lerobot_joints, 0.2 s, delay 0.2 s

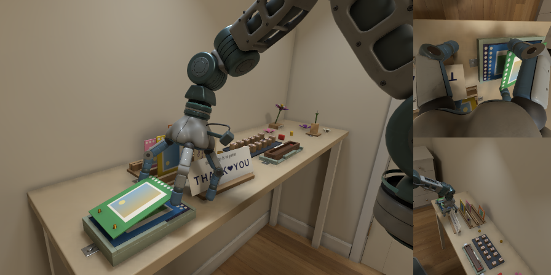R joints -24 44 30 102 -27 47 -32, 612 45 850, 7 30 -95, 84 50 22, 134, tips 0 -74 158, 78 0 157, 0 79 157, -74 0 157. Torso joints 540. Base. Camera 330 420 1106, 48 -83 -29, -86 -51 4
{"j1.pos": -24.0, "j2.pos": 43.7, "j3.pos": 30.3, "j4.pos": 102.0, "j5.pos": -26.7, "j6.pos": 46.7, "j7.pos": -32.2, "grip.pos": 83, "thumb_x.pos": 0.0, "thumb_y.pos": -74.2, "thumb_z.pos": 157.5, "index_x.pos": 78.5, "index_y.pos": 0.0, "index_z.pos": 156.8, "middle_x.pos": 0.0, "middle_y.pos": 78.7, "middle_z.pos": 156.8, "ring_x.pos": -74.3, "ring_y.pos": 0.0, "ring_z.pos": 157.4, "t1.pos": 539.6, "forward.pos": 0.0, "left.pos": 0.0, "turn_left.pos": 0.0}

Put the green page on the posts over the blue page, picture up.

{"j1.pos": -24.2, "j2.pos": 43.6, "j3.pos": 30.4, "j4.pos": 102.1, "j5.pos": -25.8, "j6.pos": 46.5, "j7.pos": -32.5, "grip.pos": 74, "thumb_x.pos": 0.0, "thumb_y.pos": -74.8, "thumb_z.pos": 157.1, "index_x.pos": 28.5, "index_y.pos": 0.0, "index_z.pos": 153.8, "middle_x.pos": 0.0, "middle_y.pos": 29.2, "middle_z.pos": 153.8, "ring_x.pos": -74.4, "ring_y.pos": 0.0, "ring_z.pos": 157.0, "t1.pos": 539.6, "forward.pos": 0.0, "left.pos": 0.0, "turn_left.pos": 0.0}
